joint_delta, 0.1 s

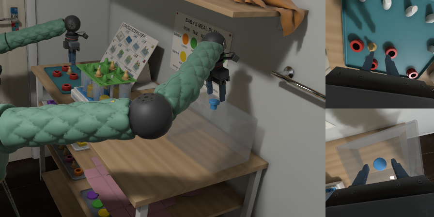R joints 107 30 -92 81 -86 86 -143, 929 -103 244, 25 6 -97, 24 -97 0, 64. L joints -44 75 62 111 85 -109 21, 485 747 85, 0 0 -100, 22 -98 0, 33. Torso joints 476. Camera 257 -1306 798, 32 85 -42, 94 -31 10

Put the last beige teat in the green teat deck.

R500500500499500500499500 L490486505484481506469500
